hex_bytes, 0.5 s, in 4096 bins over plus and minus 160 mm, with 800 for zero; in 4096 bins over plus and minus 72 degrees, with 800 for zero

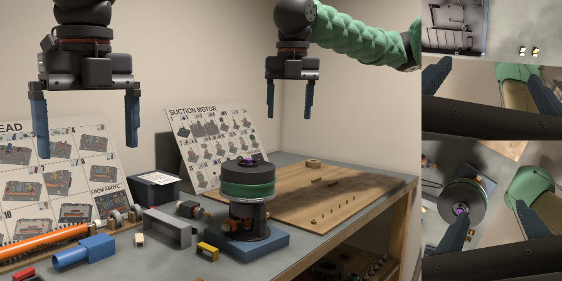R 173 87 799, -1 100 0, 99 1 -11, 68. L -163 97 488, 0 100 0, 79 0 62, 110. Base. Camera 1204, 0 18 98, 100 -1 0

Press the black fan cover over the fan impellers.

83F8B17A58008008006098037F7805800800800000800800800
